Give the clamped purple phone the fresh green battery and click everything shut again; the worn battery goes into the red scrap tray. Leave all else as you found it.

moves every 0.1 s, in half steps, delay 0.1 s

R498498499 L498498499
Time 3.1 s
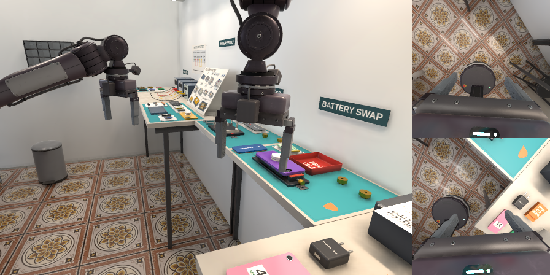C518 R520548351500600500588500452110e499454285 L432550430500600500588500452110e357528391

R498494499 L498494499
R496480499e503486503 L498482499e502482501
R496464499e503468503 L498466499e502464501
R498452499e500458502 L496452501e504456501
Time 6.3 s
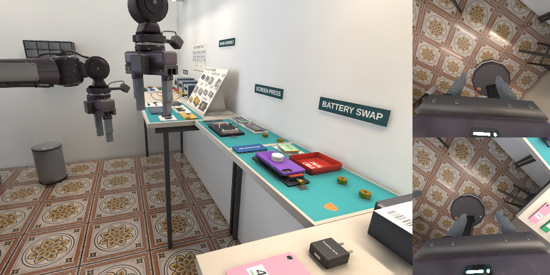C518 R466532384500600500588500452068e508446325 L415564430500600500566500425068e341511380

R419544548e477502610 L439500502500536502500
R419544548e466524601 L439500502500536500500
R417544549e458536592 L438498500500536500500
R417544547e451540586 L438498500500536500500
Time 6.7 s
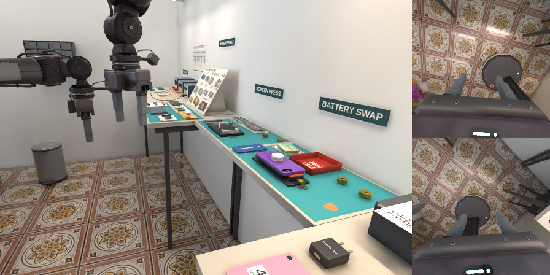C518 R451541394500600499587499452068e503448349 L404564431500600500545500411068e334511373

R419542548e445534581 L438500500500536500500
R419542548 L440500500500536500500
R422534545 L441500502500536500500
R430524541 L441500502500536500500
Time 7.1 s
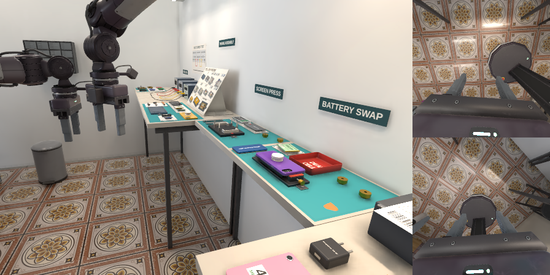C518 R431552406500600499587499452068e490456367 L389564431501600500515500401068e329510365

R446514531 L440500500502536501500
R465506519 L440498500502536501500
R483500508 L442498499500534500500
L449498500500532500500
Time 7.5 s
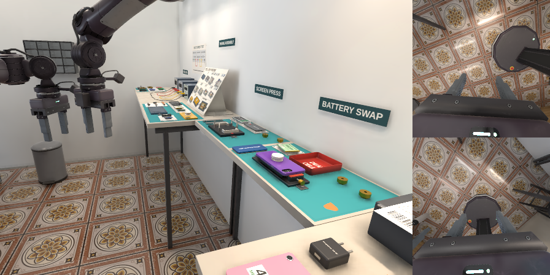C518 R421555413501600499587499452068e479460376 L375564432501600500487501401068e327508358

R500498498 L459500500500526502500
L471500499500518502500
R500498498 L485500499500508500500
L496498499
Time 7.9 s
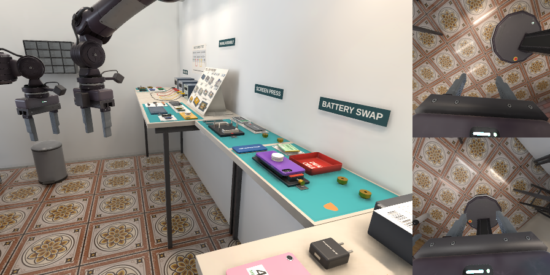C518 R421555413500600500588500452068e479461377 L367564432500600500470500404068e329507353

L500498498500500500500
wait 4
R499498496 L500498498
hold
hold
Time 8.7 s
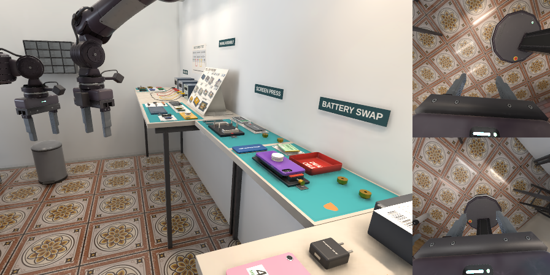C518 R421555412500600500588500452068e479461377 L367564432500600500470500405068e330507353

hold
B502500498
B506500492
B512500485
B519500478
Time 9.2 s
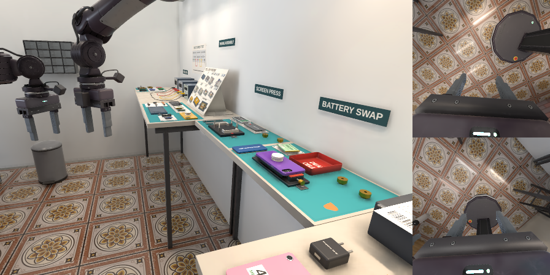C518 R421554412500600500587500451068e480461377 L368564432501600500470500405068e330507354

B525500472
R504500501 B529500466
B534500459
B538499454
